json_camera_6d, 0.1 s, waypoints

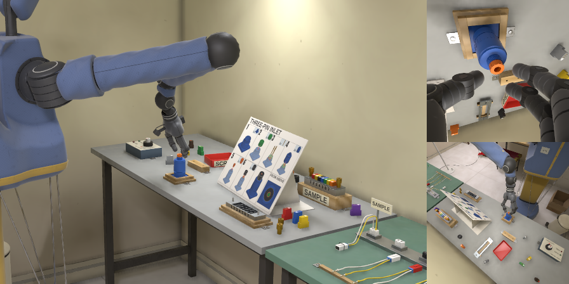R -132 31 2795, 20 73 66, -47 -51 72, 34, tips 0 -31 176, 15 29 178, -15 22 177. Camera 859, 1 -97 -25
{"arm": {"position": [-0.132, 0.031, 2.795], "rotation": [-0.857, 0.454, -0.243, -0.474, -0.513, 0.715], "gripper": 0.034, "thumb": [0.000, -0.031, 0.176], "index": [0.015, 0.029, 0.178], "middle": [-0.015, 0.022, 0.177]}}

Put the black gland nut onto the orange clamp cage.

{"arm": {"position": [-0.132, 0.022, 2.793], "rotation": [-0.858, 0.453, -0.243, -0.474, -0.513, 0.716], "gripper": 0.040, "thumb": [0.000, -0.032, 0.176], "index": [0.015, 0.031, 0.178], "middle": [-0.015, 0.030, 0.178]}}
